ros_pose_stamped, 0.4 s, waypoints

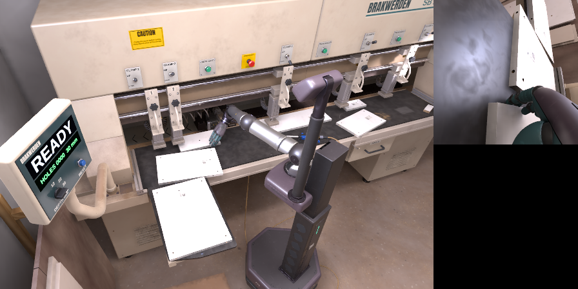R 710 29 16, 40 25 -88, -57 82 -3, 96, tips 15 -12 123, 21 106 124, 5 112 124, -13 107 121, -28 104 102. Base. Camera -532 1078 1327, 59 -50 -64, -65 -76 0
pose: {position: {x: 0.7098, y: 0.0294, z: 0.0163}, orientation: {x: -0.292, y: 0.926, z: 0.060, w: 0.233}}
gripper: {position: 0.0960}
thumb: {thumb_x: 0.0150, thumb_y: -0.0123, thumb_z: 0.1230}
index: {index_x: 0.0210, index_y: 0.1057, index_z: 0.1241}
middle: {middle_x: 0.0047, middle_y: 0.1124, middle_z: 0.1236}
ring: {ring_x: -0.0130, ring_y: 0.1071, ring_z: 0.1215}
little: {little_x: -0.0281, little_y: 0.1044, little_z: 0.1022}
base: {forward: 0.0000, left: 0.0000, turn_left: 0.000}

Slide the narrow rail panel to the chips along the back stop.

pose: {position: {x: 0.7112, y: 0.0274, z: 0.0163}, orientation: {x: -0.287, y: 0.927, z: 0.056, w: 0.233}}
gripper: {position: 0.0902}
thumb: {thumb_x: 0.0153, thumb_y: -0.0118, thumb_z: 0.1230}
index: {index_x: 0.0211, index_y: 0.1057, index_z: 0.1240}
middle: {middle_x: 0.0022, middle_y: 0.0904, middle_z: 0.1272}
ring: {ring_x: -0.0126, ring_y: 0.1067, ring_z: 0.1216}
base: {forward: -0.0001, left: 0.0000, turn_left: 0.000}
